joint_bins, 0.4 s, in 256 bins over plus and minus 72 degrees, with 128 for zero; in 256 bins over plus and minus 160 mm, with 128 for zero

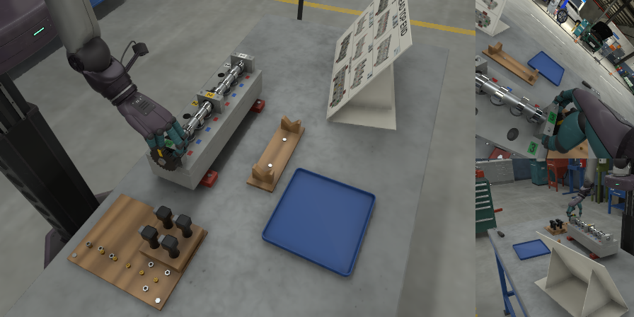R joints -17 51 -9 125 5 -32 11, 477 48 1009, 2 -1 -100, 100 -5 2, 57, tips 15 11 124, 24 88 125, 6 78 125, -10 43 56, -22 42 51. Torso joints 924. Base. Camera 878 -331 1568, -33 56 -76, 89 45 -5

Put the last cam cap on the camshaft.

128 129 128 128 128 128 128 112 128 128 128 128 128 128 128 128 128 128 128 128 128 128 128 128 128 128 128
